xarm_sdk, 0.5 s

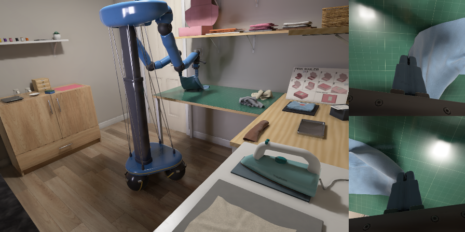R 579 -161 997, 9 4 -100, -90 -42 -10, 3. L 524 14 996, 10 -1 -99, 99 -9 10, 2. Base. Camera -1194 -1401 1380, 70 62 -36, 65 -76 -6
right.set_servo_cartesian([578.6, -160.7, 996.7, -174.4, -0.1, -64.9])
right.set_gripper_position(27)
left.set_servo_cartesian([523.6, 14.4, 996.1, 174.2, -0.2, 84.9])
left.set_gripper_position(17)
base.move(0.0, 0.0, 0.0)

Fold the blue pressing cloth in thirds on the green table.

right.set_servo_cartesian([575.7, -155.4, 1019.0, -168.4, -1.0, -69.4])
right.set_gripper_position(42)
left.set_servo_cartesian([528.3, 21.8, 1018.4, 168.4, -0.3, 86.3])
left.set_gripper_position(14)
base.move(0.0, 0.1, 0.0)
